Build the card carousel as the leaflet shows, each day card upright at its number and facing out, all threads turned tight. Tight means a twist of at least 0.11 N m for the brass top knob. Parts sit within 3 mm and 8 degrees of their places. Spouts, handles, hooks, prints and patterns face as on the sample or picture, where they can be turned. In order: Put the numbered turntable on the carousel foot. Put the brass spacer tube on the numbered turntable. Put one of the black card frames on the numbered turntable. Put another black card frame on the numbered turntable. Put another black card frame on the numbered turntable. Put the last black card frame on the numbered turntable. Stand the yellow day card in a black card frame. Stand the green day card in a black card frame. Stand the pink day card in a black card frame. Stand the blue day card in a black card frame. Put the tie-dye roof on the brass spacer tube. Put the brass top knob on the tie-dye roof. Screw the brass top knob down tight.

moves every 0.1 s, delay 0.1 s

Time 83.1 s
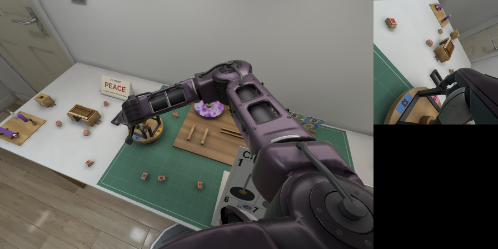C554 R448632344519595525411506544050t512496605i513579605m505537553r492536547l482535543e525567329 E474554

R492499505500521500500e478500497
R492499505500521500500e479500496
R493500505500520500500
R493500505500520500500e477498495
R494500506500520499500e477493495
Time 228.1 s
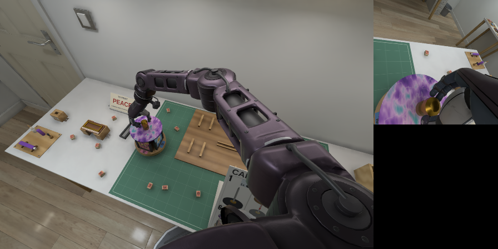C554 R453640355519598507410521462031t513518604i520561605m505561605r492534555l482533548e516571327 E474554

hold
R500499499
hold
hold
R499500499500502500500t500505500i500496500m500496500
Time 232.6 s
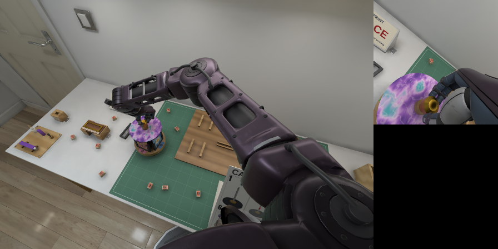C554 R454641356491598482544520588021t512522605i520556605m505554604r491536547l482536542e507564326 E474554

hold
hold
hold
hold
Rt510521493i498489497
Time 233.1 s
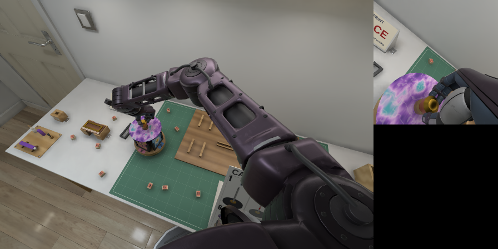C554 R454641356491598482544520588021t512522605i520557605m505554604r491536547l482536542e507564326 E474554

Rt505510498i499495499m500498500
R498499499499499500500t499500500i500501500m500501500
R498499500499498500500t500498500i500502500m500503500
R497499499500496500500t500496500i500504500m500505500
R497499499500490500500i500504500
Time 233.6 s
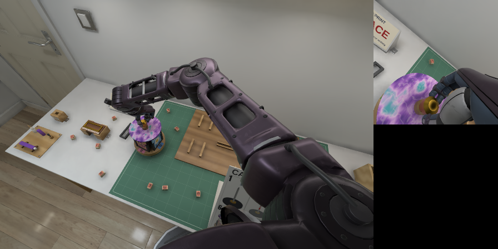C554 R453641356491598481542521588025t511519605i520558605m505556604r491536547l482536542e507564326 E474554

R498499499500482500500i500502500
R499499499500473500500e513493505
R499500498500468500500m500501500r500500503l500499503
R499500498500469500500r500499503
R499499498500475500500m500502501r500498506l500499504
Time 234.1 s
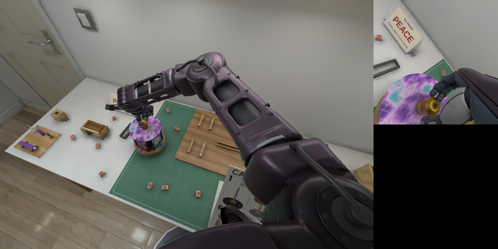C554 R453640356499598479506521598031t512517605i520561605m505560605r491536548l481535544e511562327 E474554

R499499499500485500500t501500500r500499503l501498503
Rr500500503l501498503
Rr500500502l501499502
hold
Rt500501500r500500502l500500501
Rt500507500i500489500m501490500r500500502l500500502
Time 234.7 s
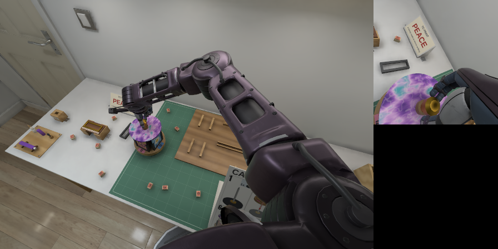C554 R453640356503598479488521597032t513517605i520561605m505561605r492534554l482533549e514562328 E474554

R499500499501501500500l500500501
Rt500506500i500495500m500494500
R499500497500501500500t500510498i499497499m499497498
R499500497500501500500t502524492i499491496m499491495r500500498l500500498
R499500498500502500500t504535485i498483494m499484492l501500498
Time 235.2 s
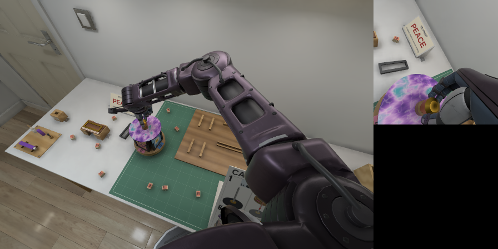C554 R453640356502598480489521597023t512521605i520556606m505556606r492534556l482533550e514562328 E474554

R499501498500502500500t505536482i497481492m499482491r500500497
R499501499500503500500t505536482i497480492m500481491l501501498
R500502499500506500500r500500498
R500502499500510500500i497481493r500500498l500500498
R499502498500512500500r500500498l500500498
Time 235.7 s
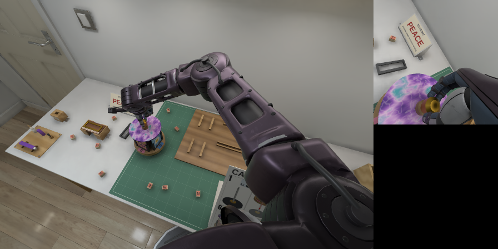C554 R453641356501598480496520598020t512522604i522554605m508556605r492534552l483534547e513562328 E474554

R498502498499513500500e491502498
R499502498499513500500t508537482r500500498l500500498
R499502498500513500500
R499502498500510500500
Rt512537482i498484494r500501498l500501499
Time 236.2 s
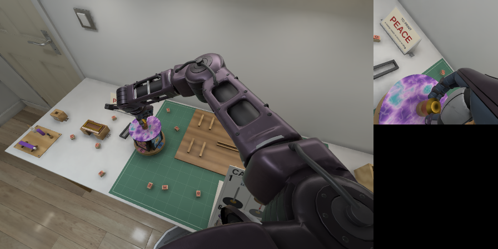C554 R452640356496598480516520597020t507522604i520553605m508556605r492534549l482533544e510563327 E474554

hold
Rt515537482i497484494m496480491
R499502498
R499502498499501500500
R499502498499505500500t515538481r500501499l500501499
R499502498500510500500
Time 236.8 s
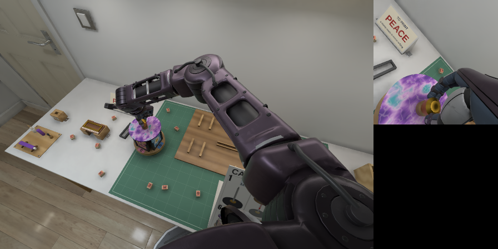C554 R452640356496598480519520596020t508522604i521553605m510556605r492535548l482534543e509563327 E474554

R499502498500513500500t516538481m494479491
R499502499500513500500
R500502499499509499500t519538480m495478490
hold
Rm499480491
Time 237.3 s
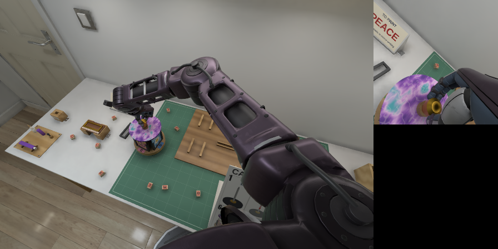C554 R452640356492598481533520592019t507522604i521552605m505556605r492536547l482535542e507564326 E474554

R500502499500502500500i496483493m505487495
hold
Rt517537480i495482492m503486493
R499502500m502484492
Rt510520494i497490497m501491497
Rt500499500i500499500m500500501
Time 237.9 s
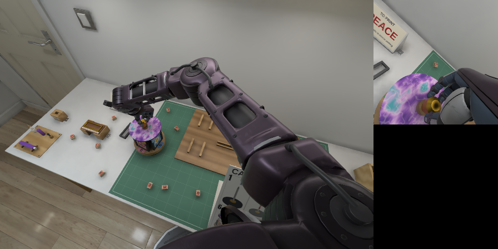C554 R452640356492598481534520592019t510523604i522554605m502555605r492536547l482535542e507564327 E474554

Rt500498500i500502500m500502500
Rt500496500i500504500m500504500
Rt502491500i500511500m500510500r500500501l500500501
Rt503479499i499522499m501523499r500497503l501498504
Rt503484500i498518500m502517500r500498505l500499503
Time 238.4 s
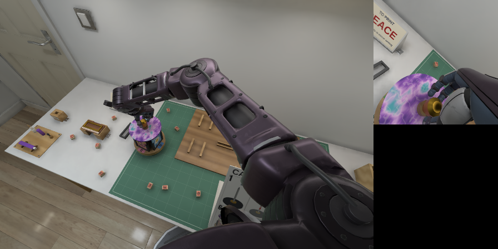C554 R452641356492598481535521591042t511511604i523566605m502567606r492535548l482535544e507565326 E474554

Rt502491500i498510500m502509500r500499503l500498505
Rt501499500i498502500m502501500r500500502
Ri499500500r500500502l501499503
hold
Rr500500502l501500501
R500494498r500500502l500500501
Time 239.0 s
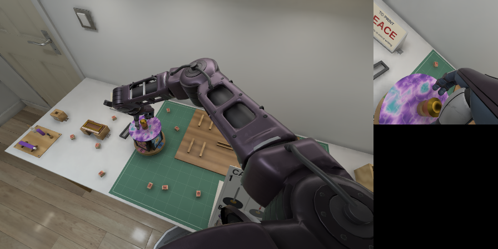C554 R452641356492598481536521591060t512503604i520576605m505576605r492534553l482533549e507565326 E474554

R500486499
R499473495e501476504
R497461488r500500501e500462504
R495458474
R493466458
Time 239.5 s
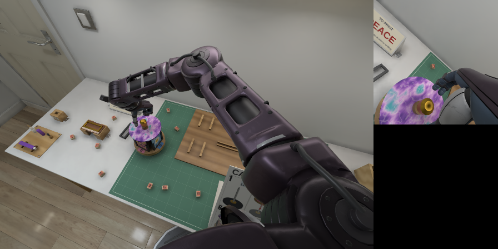C554 R452632354492598481536521591060t512503604i520576605m505576605r492534555l482533550e508556327 E474554

R493478455e488462494
R494486463e486468493
R496492477e488479494
R498498488e496496498
Re498498499
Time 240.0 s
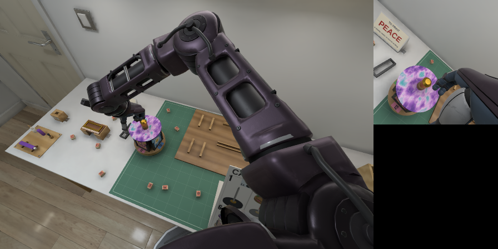C554 R450621338492598481536520591060t512503604i520576605m505576605r492533555l482533550e505542326 E474554

hold
hold
R499499498
hold
hold
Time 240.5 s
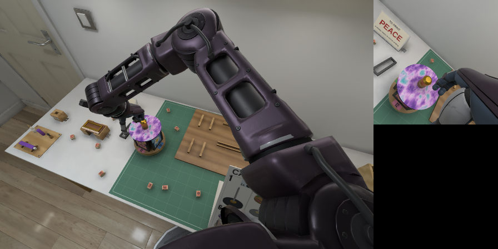C554 R449621337492598481536521591060t512503604i520576605m505576605r492533555l482533550e504541325 E474554

hold
hold
hold
hold
hold
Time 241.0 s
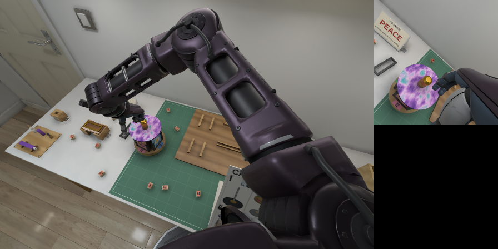C554 R449621337492598481536521591060t512503604i520576605m505576605r492533555l482533550e504541325 E474554

hold
hold
hold
hold
hold
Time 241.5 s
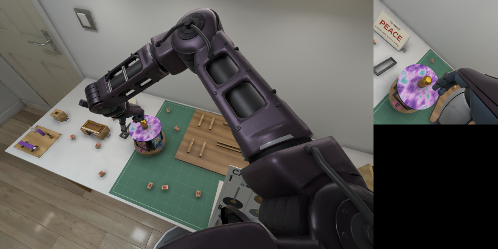C554 R449621337492598481536521591060t512503604i520576605m505576605r492533555l482533550e504541325 E474554

done
